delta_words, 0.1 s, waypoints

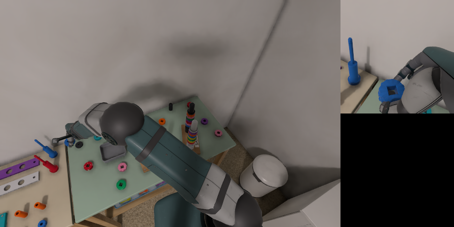R -489 717 405, -42 88 -22, -47 0 89, 25, tips 15 18 124, 15 74 125, 6 44 63. Base. Camera 879, 0 78 63, 100 0 0

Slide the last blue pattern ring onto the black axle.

R up 36 tipaway 0 close 14t502511499i501489498m500500500 B500500500
